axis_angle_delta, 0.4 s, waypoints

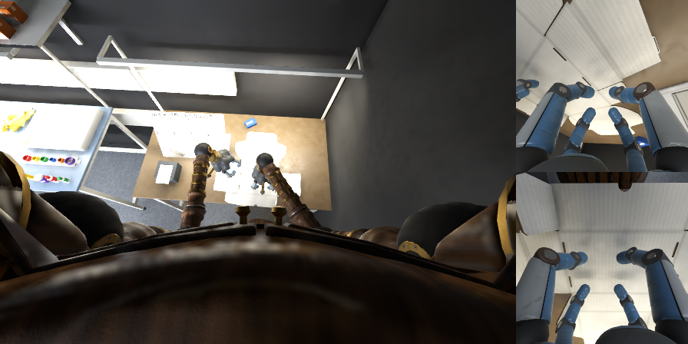R 449 -21 38, 0 -1 -100, 75 67 -1, 79, tips 0 -50 179, 49 0 179, 0 49 179, -49 0 179. L 528 165 65, 13 -37 -92, -8 92 -38, 44, tips 0 32 179, 32 0 179, 0 -32 179, -32 0 179. Base. Head 2 69. Camera 91 3 1110, 36 1 -93, 3 -100 0

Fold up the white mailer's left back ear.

right position: -0.2 0.1 -2.9; rotation: 0.92 -0.39 -0.04 0.4; thumb: 0.0 0.0 0.0; index: 0.0 0.0 0.0; middle: 0.0 0.0 0.0; ring: 0.0 0.0 0.0
left position: 2.5 3.2 0.4; rotation: -0.42 -0.32 -0.85 12.3; gripper: 2.9; thumb: 0.0 -0.7 -0.2; index: -0.7 0.0 -0.1; middle: 0.0 0.8 -0.2; ring: 0.8 0.0 -0.2
base: 0.0 0.0 0.0
head: -0.1 0.0
